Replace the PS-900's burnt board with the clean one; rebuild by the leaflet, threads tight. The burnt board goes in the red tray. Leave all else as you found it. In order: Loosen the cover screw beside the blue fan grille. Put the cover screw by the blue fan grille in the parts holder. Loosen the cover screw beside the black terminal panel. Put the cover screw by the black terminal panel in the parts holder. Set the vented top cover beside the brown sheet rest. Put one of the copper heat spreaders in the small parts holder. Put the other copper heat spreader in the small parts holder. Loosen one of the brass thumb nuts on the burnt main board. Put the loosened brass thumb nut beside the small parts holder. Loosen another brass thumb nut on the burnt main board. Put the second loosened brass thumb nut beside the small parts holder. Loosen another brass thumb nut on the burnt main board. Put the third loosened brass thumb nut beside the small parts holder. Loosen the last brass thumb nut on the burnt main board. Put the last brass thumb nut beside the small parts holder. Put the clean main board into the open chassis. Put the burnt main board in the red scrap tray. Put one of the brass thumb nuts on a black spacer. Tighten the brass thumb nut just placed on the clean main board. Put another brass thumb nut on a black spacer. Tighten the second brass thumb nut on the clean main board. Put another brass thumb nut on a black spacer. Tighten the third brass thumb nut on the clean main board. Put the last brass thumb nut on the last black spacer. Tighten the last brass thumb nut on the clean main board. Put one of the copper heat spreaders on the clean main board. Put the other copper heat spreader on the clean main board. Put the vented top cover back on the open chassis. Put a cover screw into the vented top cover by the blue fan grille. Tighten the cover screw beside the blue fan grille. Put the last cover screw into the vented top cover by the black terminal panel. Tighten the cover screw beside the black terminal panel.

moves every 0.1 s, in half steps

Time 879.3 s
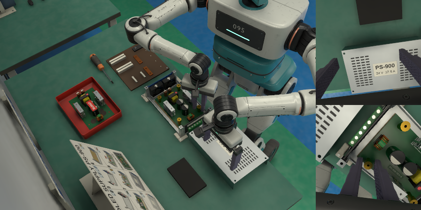C555 R518811463500600500404500527024e461745511 L532782396500600500442500582128e606717403

R500500500500382500500
R500500500500382500500
R500500500501388502476
R500500500501430502500
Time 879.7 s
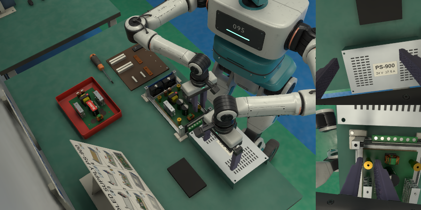C555 R518811463500600500418500443024e461744511 L532782396500600500442500582128e606717403

R500500500500474500500
hold
hold
hold
hold
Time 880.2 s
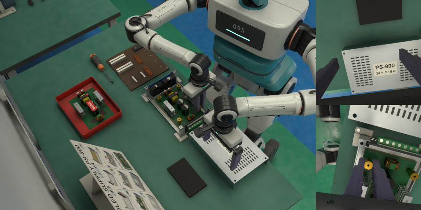C555 R518811463500600500425500434016e461744511 L532782396500600500442500582128e606717403

R500500500500550500500
R500500500500600500500
R500500500500618500500e500500500
R500500500500620500500
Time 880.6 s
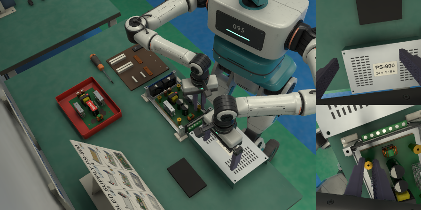C555 R518811463500600500400500498016e461744511 L532782396500600500442500582128e606717403

R500500500500620500500
R500500500500618500500
R500500500500618500500
R500500500500620500500
